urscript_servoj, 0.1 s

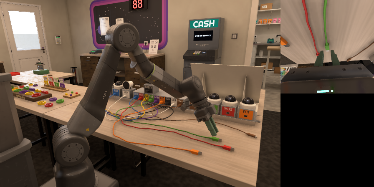R joints 30 38 86 -37 47 84, 485 -416 43, -1 -50 -87, 100 0 -1, 23. Torso joints 299. Base. Camera -304 -561 453, 80 53 -29, 55 -84 -3
servoj([0.5202, 0.6701, 1.4926, -0.6381, 0.8156, 1.4605])
rq_move(202)
set_torso([0.299])
set_base([0.000, 0.000, 0.0000])

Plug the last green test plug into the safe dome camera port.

servoj([0.5210, 0.6775, 1.4976, -0.6449, 0.8055, 1.4697])
set_base([0.000, 0.000, -0.0001])
